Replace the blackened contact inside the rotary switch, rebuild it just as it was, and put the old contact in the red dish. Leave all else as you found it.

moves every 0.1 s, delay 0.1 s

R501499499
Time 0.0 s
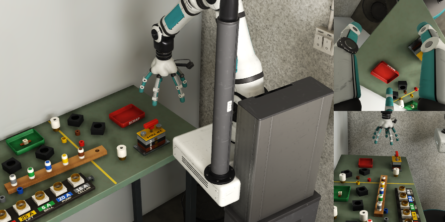C535 R493774675500600500413500450158t500410647i585472647m553573647r447573647l415472647e538647610

Ri502499499l498499499
Ri510497495l490497495
Ri519494489l481494489
R502499500i518494489l482494489
Ri516495489l484495489
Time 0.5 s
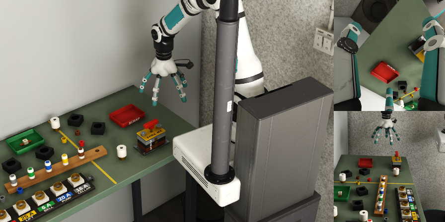C535 R493774675500600500413500450158t500410647i598468640m553573647r447573647l402468640e538647610

Ri512496491l488496491
Ri507498494l493498494
Ri504499496l496499496
hold
B500504504
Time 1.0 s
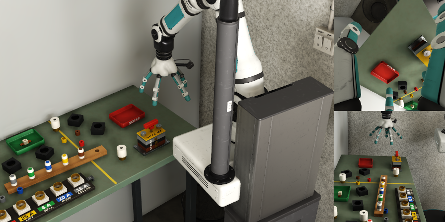C535 R493774675500600500413500451158t500410647i611464630m553573647r447573647l389464630e538647610

B501515514
B501530526
B501543537
B500551545
B500555549
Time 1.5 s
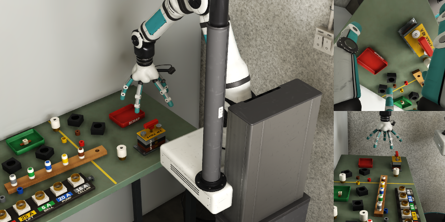C535 R471774661500600500418500443158t500410647i612464629m553573647r447573647l388464629e525647603

B500554548
B500548543
B500537534
B500524523
B500510510
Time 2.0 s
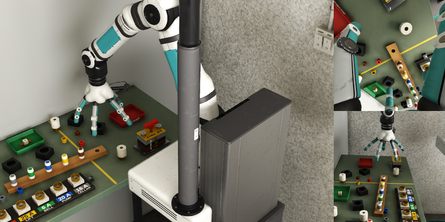C535 R434774629501600500429501430158t500410647i612464629m553573647r447573647l388464629e495647579

hold
hold
hold
hold
hold
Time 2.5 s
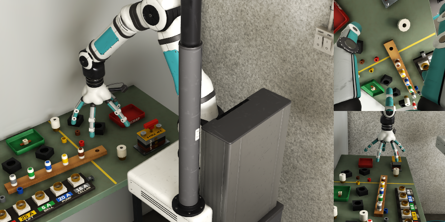C535 R434774629500600500429500430158t500410647i612464629m553573647r447573647l388464629e494647578

hold
hold
hold
R509493501500508500500t500503500m498498500r502497500
R518487503500516500500t500507500m496495500r504495500
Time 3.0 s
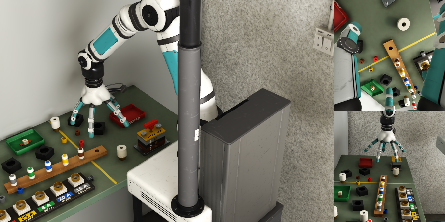C535 R435773629500600500425500433158t500411647i612464629m552572647r448572647l388464629e495646578

R527486505500525500500t500510500m495492500r505493500
R533488506500532500500t500511500m494491500r506492500
R537490507500536500500t500509500m494491500r506491500
R539491507500538500500t500507500m494491500r506491500
R539493507500538500500t500505500m494491500r506491500
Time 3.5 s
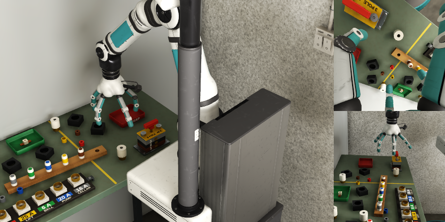C535 R451767632500600500402500481134t500425647i612464629m544561647r456561647l388464629e504643573

R539494507500538500500t500505500m494492500r506492500
R539495507500538500500t500506500m497497500r502497500
R539497507500537499500t500507500m498498500r502497500
R536499507500535499500t500501500m497496500r503496500
R532501506500531499500t500516499i498500502m488484498r512484498l502500502
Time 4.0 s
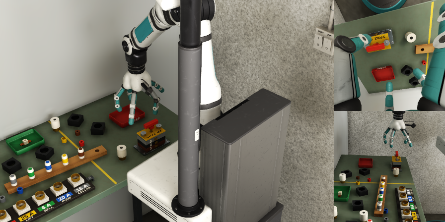C535 R472765636500600500414500551115t500434647i612464629m538553647r461553647l387464629e514640568

R524505504500523500500t500499500i501500500m500499500r501500500l499500500
R516507503500515500500t500500499
R508504501500508499500i501500500m506508500
R503501500t500499500
Rl501500501
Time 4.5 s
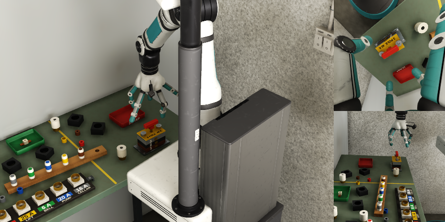C535 R481767638500600500436500576111t500436646i613464629m537551647r463551647l386463629e516640567

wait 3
R501499500
hold
hold
R501501501t500502500m499498500r500499500
R501503501t500505500m496496500r502496500
R501505501t500509500m494493501r504493500
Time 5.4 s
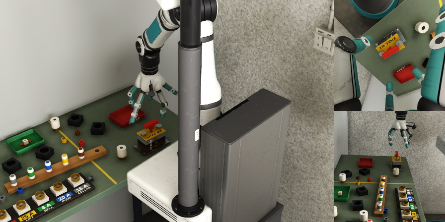C535 R481768638500600500435500576111t500437647i613464629m537551646r463551647l387463629e516640568

R500506500t500510500m493491501r506491500
R500505500500501500500t500510500m493490500r507491500
R501505500t500510500m493490500r507491500
R501505500t500510500m493490500r507491500
R501505500t500511500m493490500r507490500
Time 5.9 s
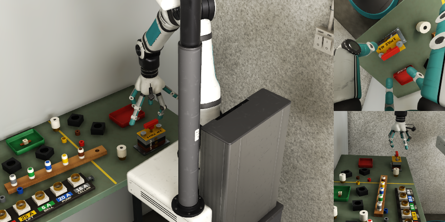C535 R481771639500600500436500577081t500451647i613464629m528538647r471539647l387463629e514641570

R501505501t500511500m493490500r507490500
R501505501t500511500m493490500r507490500
R500505501t500511500m496495500r507490500
R500505500500501501500t500506500m496495500r504495500
R501505500m499498499r502498499
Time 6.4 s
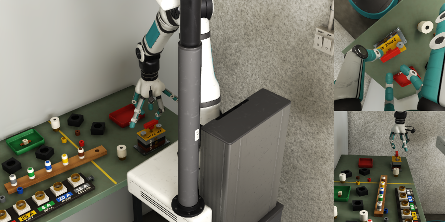C535 R481774639500600500436500577048t500468647i613464629m519526647r481525647l387463629e513641573

R501505500t500508497i498500502m494492497r505494497l501500501
R501505500t500502500i500499500m499498500r501498500l500500499
R501505500t500506497i499500501m497496498r503496498l501500500
R501505500t500511495i497501503m494492496r506492496l503501503
R501505501t500499501i500500499m501501501r499501501l496499496
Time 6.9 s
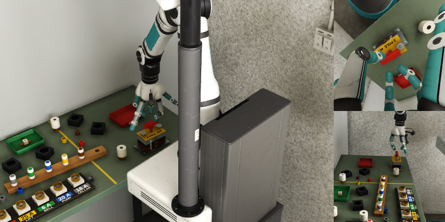C535 R481777639500600500437500577035t500475645i612463630m515521645r485521645l390464632e512642575

R501505501t500495503i501500499l496499496
R500505500500501500500
Rl496499496
Ri504499497l496499496
hold
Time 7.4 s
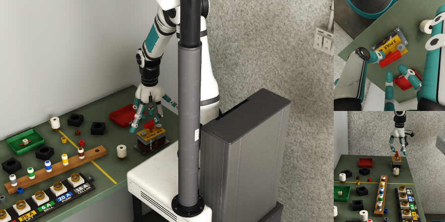C535 R481780639500600500437500578039t500472647i611464631m516522647r484522647l390465632e511643577

R501500500i502500498
R501501500t500502500i501500499m499498500r501498500l498499498
R501507500t500506500m497495500r503495500
R500512500t500509500m495493500r505493500
R500513500t500511500m493491500r507491500
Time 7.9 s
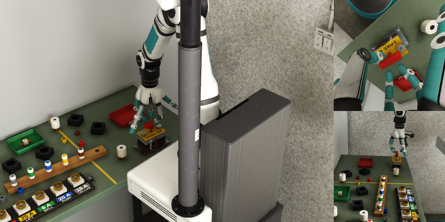C535 R481782639500600500437500578033t500476647i613464629m515520647r485520647l390464632e510643578

R501511500t500511500m493490500r507490500
R501506500501499500500t500505498i499500501m497496498r503496498
Rt500515489i496501504m491488490r509488490l500500499
R501500498500500500500t500526478i494502505m485479481r514480481l503501502
Rt500532472i494502505m482474475r518474475l505502505
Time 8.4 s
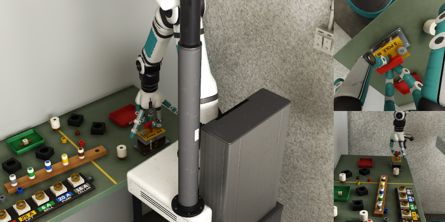C535 R480786640500600500437500577014t500486645i611464631m508513646r491513646l391465633e509644582

R501495499t500532472i494502505m483473475r518473475l505502504
R501491499t500532472i494502505m483472475r517472475l504501503
R501489499i494502505l504501503
R501491499i494502504l505501503
R501491500i494502504m484472475l503501502
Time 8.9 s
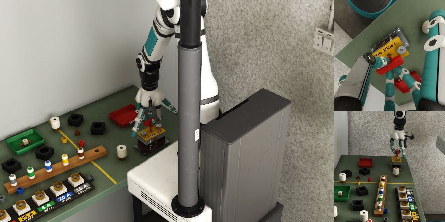C535 R480783639500600500437500577012t500488644i602467638m507513645r493513645l398467639e510643580

R501492500
R501495500i495501503l503501502
hold
hold
R498495502500501500500t500530475i498501501m486472477r515473477
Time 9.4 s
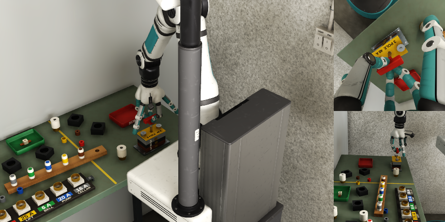C535 R481781639500600500437500577012t500488644i595469643m507513645r493513645l403469642e511643578

R495492504500502500500t500526480i498501501m488476482r512476482
R488500509500504500500t500521485i497501501m491479486r509480486l502501501
R481512515500506500500t500516490i497501501m494483490r506484490
R473523522500508500500t500512493i497501501m497486493r504487493
R468531525500510500500t500511494i497501501m498488494r503488494l501500500
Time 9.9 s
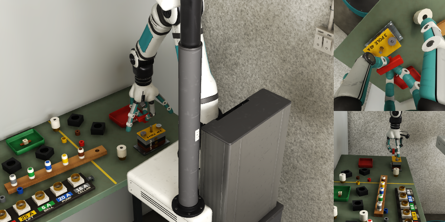C535 R473783645500600500443500582012t500486645i591470644m508512645r492512645l406470643e507645582

R468536525500511501500t500511494m498489495r502490495l501500500
R471537523500510501500t500510494m498491495r501491496l502500501
R478533517501507501500t500510494m499492496r500492496l503501501
R485526511501505501500r500492497
R493518505t500510495m500493497r500493497
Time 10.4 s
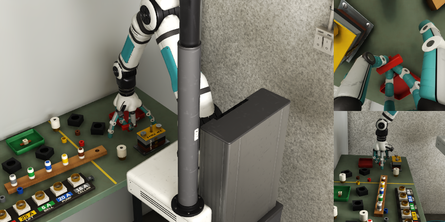C535 R458802657500600500458501591013t500485646i588471645m508512645r492512645l409470644e492659602

R499512501r499493497l502501501
R501506500
hold
Rt500509495r499493498
Rm501493498
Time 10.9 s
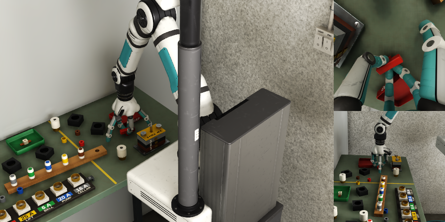C535 R456807658500600500459500591014t500485646i588471645m508512645r491512645l411471645e490663606

Rt500507496m500495498r500495498
R501500499t500502499m500498499r500498499
R501501499t500499500m500500499r500500499
Rm501500500r499500500
Rt500499500m501501500r499501500
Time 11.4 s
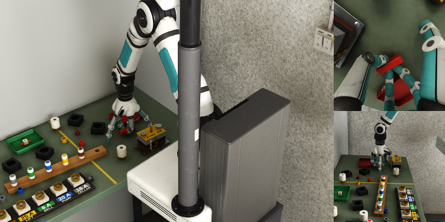C535 R456807658500600500459500591015t500483646i588471645m508513645r491513645l411471645e489663606

Rt500499500
R501499500t500497500m503503500r497503500
Rt500493500i508497496m505506500r495506500l492497496
R501498500i513496493m505506501r495506501l485495492
R501497499i513496492l485495491
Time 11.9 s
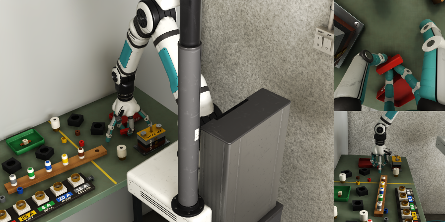C535 R456807658500600500459500591028t500477646i595469642m513518645r487518645l404469642e490663606

R501494499i513496491l488496492
R501485500i511496492r499501501
R501477499l494498495
R505472493500502500500i507498495l496499497
R510469486500503500500l496499497
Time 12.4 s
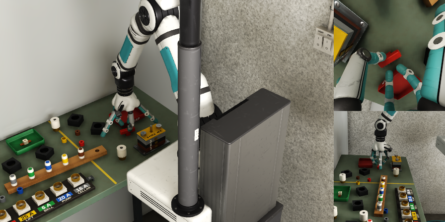C535 R457798656500600500460500592033t500475646i610464631m514520646r485520647l393465634e493657601

R518469476500505500500l496499496
R524470468500507500500i501500499l496499496
R526475465500507500500
R525481466499507499500i502499498l498499498
R521490472499506499500
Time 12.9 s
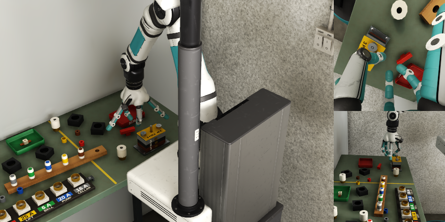C535 R468784642499600501470499595033t500475646i611464631m514520646r485520647l392465633e503647586

R517498478499505500500
R510508487
R504515495l496499496
R502517499
R501515501l497499498
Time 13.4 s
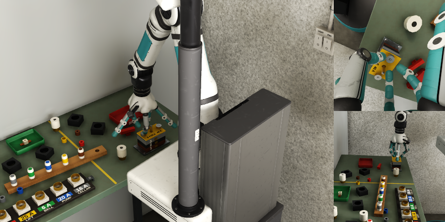C535 R474787634500600500476500597033t500475646i613463629m514520646r485520647l392465634e507644580

R501512500l495498496
R501509500l496499496
Rl497499497
R501501500
Rl496499496
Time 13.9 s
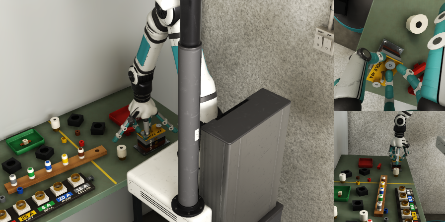C535 R474793634500600500475500597033t500475646i613463629m514520646r485520647l390464631e504646585

Rl497499497
Rt500501501m500499501r501499500l498499498
R500499500t500504501m498497501r503496500
R499499500t500508500m495494500r505493500
Rt500510500m494492500r507491500
R501500500t500506500m496495500r504495500
Rt500505500m497495500
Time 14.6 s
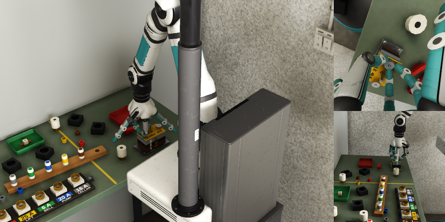C535 R473793634500600500475500597018t500483647i613463629m510514647r490514647l389464631e504646585

R501500500500497500500t500509495i499500500m495494496r505493496
R501500500500481500500t500523484i497501503m487483486r513482486l501501501
R501500500500464500500t500523484i493502506m487483486l505502505
R501500500500456500500t500525482i493503506m487481485r515481484l508502506
R501499500500455500500t500530476i493503506m484477480r519477479l507502506
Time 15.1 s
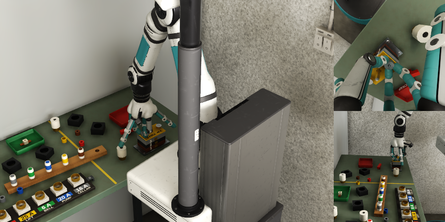C535 R473793634500600500442500581014t500485646i608465634m509513647r490511647l392465634e504646585

R501499500500455500500t500533473i494502505m482475477r521476477l506502505
R501499500500454500500t500533472i494502504m482474476r521475475l506502504
R501499500500454500500t500534471i497501502m481473475r522474474l504501503
R501499500500458500500i498500501
R501499500500474500500t500534470i497501502m480473473r522474473
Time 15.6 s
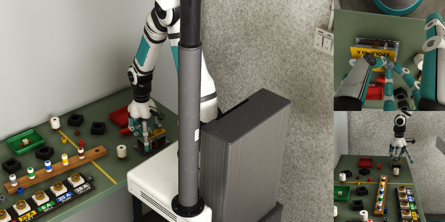C535 R473793634500600500400500508014t500486646i599468640m509512646r490511646l403468642e504646585

hold
Ri497501502r523474473
Rt500535470m480472473r523473473
Rt500528479m484478481r519478481
Rt500511494m494492495r507492495
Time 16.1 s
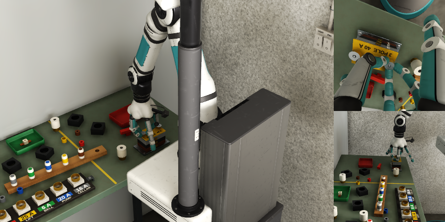C535 R473793634500600500400500493014t500486646i596469642m509512646r490512646l401468641e504646585

R501498500t500499500i501500500m499500500r499500500
Rm500501500
R501497500t500500499r499500499
R501492500t500500499m500500499r500500499
R501488500t500498499m501502499r499502499
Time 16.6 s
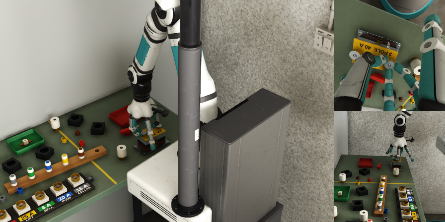C535 R473791634500600500400500493018t500483646i597469642m510514647r489513647l401468641e504646584

R501491499t500497500m502502499r498503500
Ri506498496m502503500l494498495
Rt500498500r499503500l491497493
Rt500498500i511496491l493498494
R501499500500503500500t500501501i512496490m499499500r502499500l489497490
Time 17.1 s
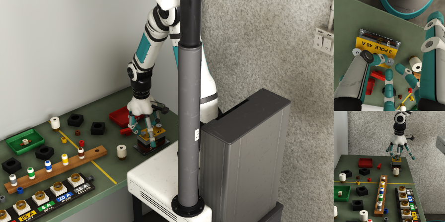C535 R473789634500600500400500493025t500480646i602467639m512517646r487516646l397466638e505645582

R501499500500521500500t500505501m497496500r504496500
R501499500500540501500t500508500m495493500r506493500
R501499500500548501500t500505500m497496500r503496500
R501499500500549500500t500505500m497496500r503496500
R501499500500549500500t500502499m499498499r501498499
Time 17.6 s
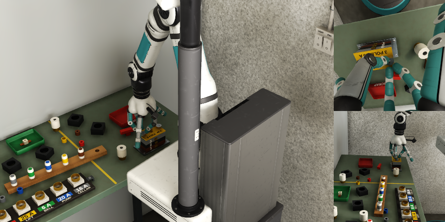C535 R473789634500600500419500559012t500487647i612463630m508512647r492511647l392465634e505645582

R501500499500549500500t500505497i498501502m497496497r503496497l498499498
R501500499500549500500t500501500i500500499m499498500r501498500l495498495
R501499500500550500500t500502499i499500500m499498499r501499499l496498496
R501499500500550500500t500503499i498501502m498498499r502498499l499500499
R501499500500549500500t500499501i502499498m499500501r501500501l496499496
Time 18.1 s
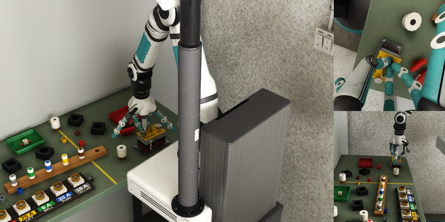C535 R473789634500600500492500600005t500490645i611464630m507509646r493509646l391464633e505645582

R501499500500549500500t500499500i501500499m499500500r501500500
R501499500500549500500t500502499i498501502m497498498r503498498l498499498
R501500499500549500500t500499501i503499497m499500500r501500500l493498494
R501500499500550500500i504499496
R501499500500550500500l494498494
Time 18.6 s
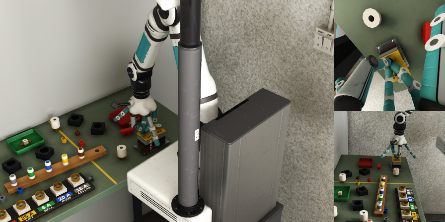C535 R473789634500600500576500565004t500491645i610464632m507508646r493508646l391465633e505645582

R501499500501549500500i503499497l497499497
R501499499501549500500i502499498
R501499499500549501500
R501500500500549501500i503499497
R501500500500546500500
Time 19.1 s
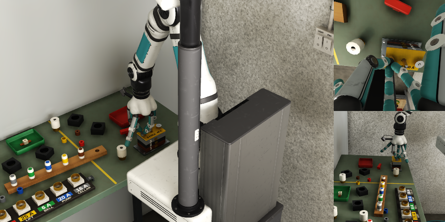C535 R473789634500600500597500476006t500489646i610464632m507509647r493509647l389464631e505645582

R501504500500528500500i503499497
R501507500500506500500
R501505500500480500500
R501504501500458500500
R501504501500449500500r500502502
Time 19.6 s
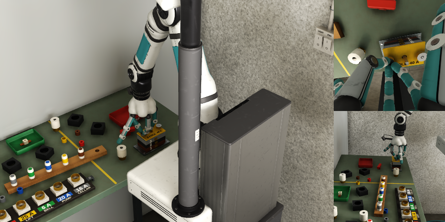C535 R473790634500600500593500464006t500489647i611464631m507509647r493507645l389464631e505645583

R500504501500447500500
R500504500500447500500r500503502
R500504500500447501500
R500504500500447501500r500504502
R500504500500447500500
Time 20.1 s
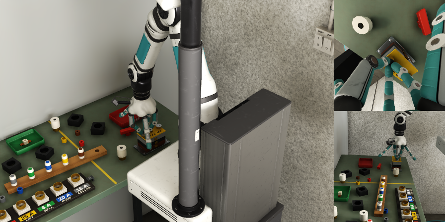C535 R474790634500600500581500558005t500489647i611464631m507509647r494507645l389464631e505645583

R500504500500447500500r500505503
R500504500500447500500
R501504499500447500500
R501504499499447500500r500506503
R501504499499447500500r500507503
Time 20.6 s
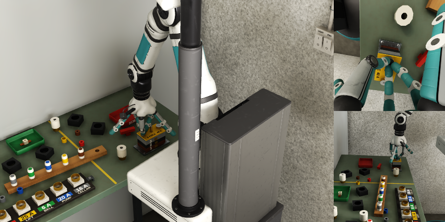C535 R473790634500600501496499600005t500489647i611464631m507509647r494507646l389464631e505645583

R500504499499447500500
R501504499499447500500r499507504
R501504499499447500500r499508504
R501505499500447500500
R501505498500447500500r499509504
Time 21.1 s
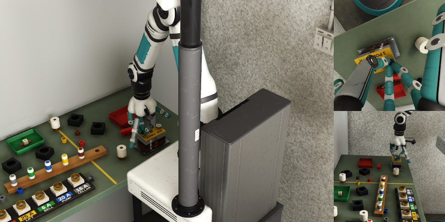C535 R473790634499600501409499542005t500489647i611464631m508509647r495507645l388464630e505645583

R501505498499447499500
R501505499499447499500r498510505
R502505499499447499500m498500499
R502505498500448500500m497500499
R502505498500448500500r497510505
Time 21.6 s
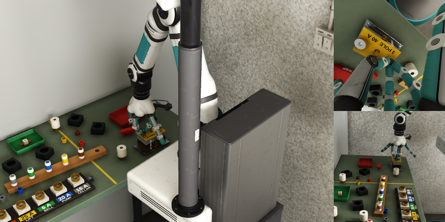C535 R473790634500600500410500455006t500489647i611464631m508510647r495507646l388464630e505645583

R502505499500447499500m496499499r497511505
R502505499500447499500m498499499
R502505499500447499500r496511505
R502505499500447499500m497498499
R502505499500463499500r496511505
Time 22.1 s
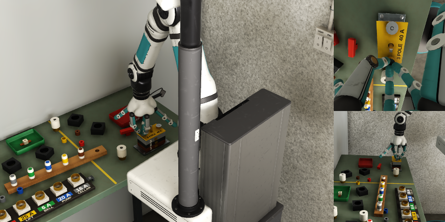C535 R473790634499600500488500401007t500489647i611464631m508510647r495508646l388464630e505645583

R502505499500484499500
hold
Rr496511505
Rm498497498
R502502499m497497498
R503497499500500500500
R502496499500515500500m498498499
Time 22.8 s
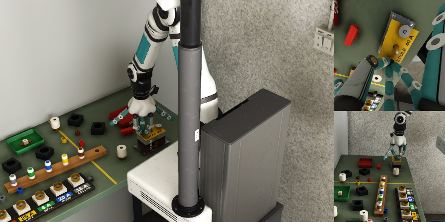C535 R473790634500600500511500401007t500489647i612464630m507510647r494509646l388464630e505645582

R501497499500536500500m500499500r499502501
R501499500500548500500m501501500r502493497
R501499500500551500500r503491496
R501499500500552500500
R501500500500552500500
